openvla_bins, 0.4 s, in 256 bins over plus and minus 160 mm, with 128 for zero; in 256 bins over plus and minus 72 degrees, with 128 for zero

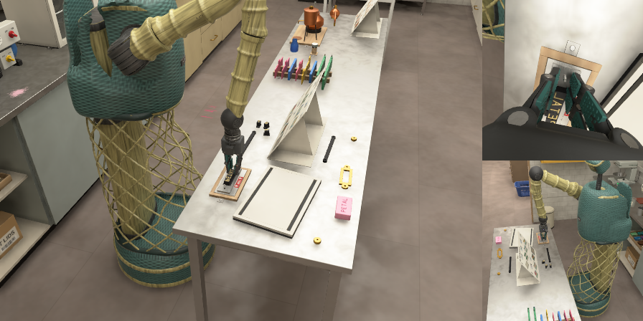R -30 27 1813, 1 80 60, 95 17 -25, 21. Base. Camera 1149, -1 -80 -60

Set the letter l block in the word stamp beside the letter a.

128 128 128 128 128 128 81 128 128 128
